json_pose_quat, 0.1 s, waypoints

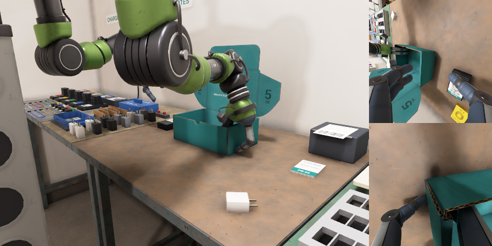R 460 -109 22, 7 21 -98, -3 98 21, 10, tips 0 -15 143, 12 12 145, -12 12 145. L 432 228 161, 3 -64 -77, -4 76 -64, 70, tips 0 44 145, 12 -43 146, -12 -43 147. Base. Camera -136 -575 299, 63 73 -26, 75 -66 -3
{"right": {"position": [0.460, -0.109, 0.022], "rotation": [0.034, -0.011, 0.994, 0.104], "gripper": 0.010, "thumb": [0.000, -0.015, 0.143], "index": [0.012, 0.012, 0.145], "middle": [-0.012, 0.012, 0.145]}, "left": {"position": [0.432, 0.228, 0.161], "rotation": [0.008, -0.025, 0.939, -0.342], "gripper": 0.070, "thumb": [0.000, 0.044, 0.145], "index": [0.012, -0.043, 0.146], "middle": [-0.012, -0.043, 0.147]}, "base": [0.000, 0.000, 0.000]}

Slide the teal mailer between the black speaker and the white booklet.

{"right": {"position": [0.459, -0.110, 0.022], "rotation": [0.031, -0.014, 0.994, 0.104], "gripper": 0.026, "thumb": [0.000, -0.023, 0.145], "index": [0.012, 0.021, 0.146], "middle": [-0.012, 0.021, 0.146]}, "left": {"position": [0.431, 0.227, 0.161], "rotation": [0.007, -0.025, 0.939, -0.342], "gripper": 0.071, "thumb": [0.000, 0.045, 0.145], "index": [0.012, -0.044, 0.147], "middle": [-0.012, -0.044, 0.147]}, "base": [0.001, 0.000, 0.000]}
